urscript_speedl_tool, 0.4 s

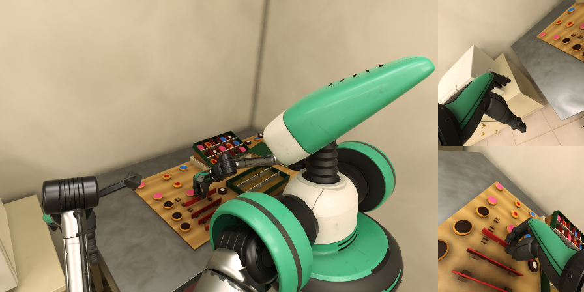R -35 631 807, -4 100 4, -67 -5 74, 0, tips 15 39 124, 23 54 125, 6 53 125, -10 41 59, -21 41 53. L -261 442 394, 0 100 0, 65 0 -76, 96, tips 15 12 123, 21 -106 124, 4 -106 125, -13 -107 122, -28 -104 102. Base. Camera 689, 3 45 89, 100 -6 0

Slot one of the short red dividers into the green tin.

speedl(in_tool([-0.127, -0.013, -0.056, 0.01, -0.03, 0.61]), a=5) # right
rq_move(255) # right
set_thumb([0.000, 0.000, 0.000]) # right
set_index([0.000, 0.000, 0.000]) # right
set_middle([0.000, 0.000, 0.000]) # right
set_ring([0.000, 0.000, 0.000]) # right
set_little([0.000, 0.000, 0.000]) # right
speedl(in_tool([0.000, 0.000, 0.000, 0.00, 0.00, 0.00]), a=5) # left
rq_move(0) # left
set_thumb([0.000, 0.000, 0.000]) # left
set_index([0.000, 0.000, 0.000]) # left
set_middle([0.000, 0.000, 0.000]) # left
set_ring([0.000, 0.000, 0.000]) # left
set_little([0.000, 0.000, 0.000]) # left
set_base([0.000, 0.000, 0.000])
